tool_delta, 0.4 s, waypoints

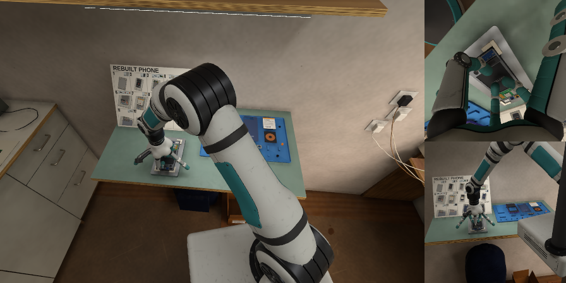R -210 784 497, 0 100 4, 10 -4 99, 26, tips 0 -21 133, 113 -36 129, 13 17 133, -12 17 133, -111 -36 131. Base. Camera 817, 0 79 61, 100 0 0

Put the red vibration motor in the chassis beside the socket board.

R348539481502500500501t500501499i500500500m500500500r500500500l498499498 B500500500
